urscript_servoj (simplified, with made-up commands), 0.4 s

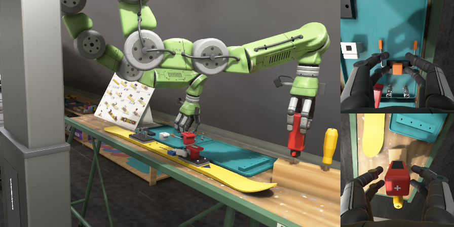R joints 32 10 65 33 127 140 79, 504 -465 1046, -1 1 -100, 96 27 -1, 61, tips 18 -38 146, 18 39 146, -18 38 146, -18 -39 146. L joints -17 25 24 40 132 113 -21, 587 97 891, 0 21 -98, 100 -1 0, 34, tips 18 25 146, 18 -25 146, -18 -26 146, -18 25 146. Torso joints 830. Base. Camera -359 -856 1249, 65 73 -20, 75 -66 4
right: servoj([0.5653, 0.1755, 1.1309, 0.5738, 2.2110, 2.4358, 1.3735])
right: rq_move(131)
right: set_thumb([0.018, -0.038, 0.146])
right: set_index([0.018, 0.039, 0.146])
right: set_middle([-0.018, 0.038, 0.146])
right: set_ring([-0.018, -0.039, 0.146])
left: servoj([-0.2924, 0.4324, 0.4217, 0.7002, 2.2960, 1.9644, -0.3594])
left: rq_move(186)
left: set_thumb([0.018, 0.025, 0.146])
left: set_index([0.018, -0.025, 0.146])
left: set_middle([-0.018, -0.026, 0.146])
left: set_ring([-0.018, 0.025, 0.146])
set_torso([0.830])
set_base([0.000, 0.000, 0.0000])

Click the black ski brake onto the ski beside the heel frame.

right: servoj([0.5814, 0.1504, 1.3455, 0.4634, 2.0698, 2.6148, 1.2174])
right: set_thumb([0.018, -0.039, 0.146])
right: set_middle([-0.018, 0.039, 0.146])
left: servoj([-0.2928, 0.4399, 0.4048, 0.6952, 2.3076, 1.9423, -0.3448])
left: set_index([0.018, -0.025, 0.147])
set_torso([0.835])
set_base([0.000, 0.000, 0.0001])
